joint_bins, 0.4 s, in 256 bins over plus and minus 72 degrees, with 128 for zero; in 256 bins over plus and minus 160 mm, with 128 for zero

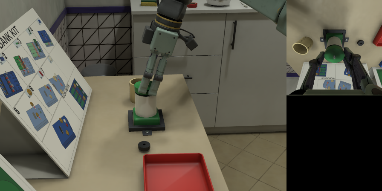R joints 64 104 -76 130 94 -84 65, 650 24 117, 29 2 -96, -6 100 0, 55. Torso joints 618. Camera 659 812 474, 0 -89 -45, -100 0 -1

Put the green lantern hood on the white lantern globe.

128 129 127 128 128 130 128 148 127
